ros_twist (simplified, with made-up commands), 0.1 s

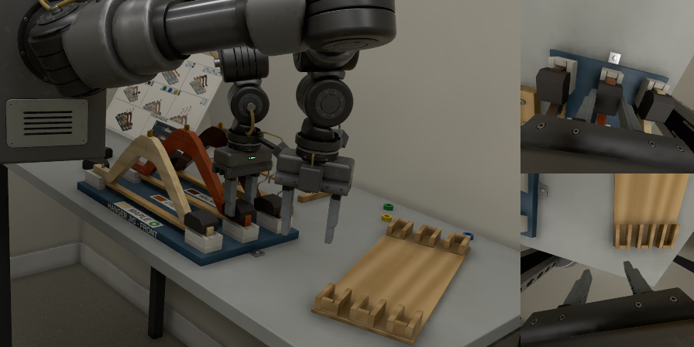R 402 -360 962, 0 0 -100, 74 -67 0, 58. L 421 -85 895, 0 -1 -100, -97 -26 0, 37. Base. Camera -139 -1176 1359, 46 84 -30, 89 -45 9

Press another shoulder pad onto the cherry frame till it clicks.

right_twist: {linear: {x: 0.000, y: 0.000, z: 0.000}, angular: {x: 0.00, y: 0.00, z: 0.00}}
right_gripper: {position: 0.058}
left_twist: {linear: {x: -0.002, y: 0.001, z: 0.003}, angular: {x: 0.00, y: 0.00, z: 0.00}}
left_gripper: {position: 0.001}
cmd_vel: {linear: {x: 0.000, y: 0.000}, angular: {z: 0.00}}
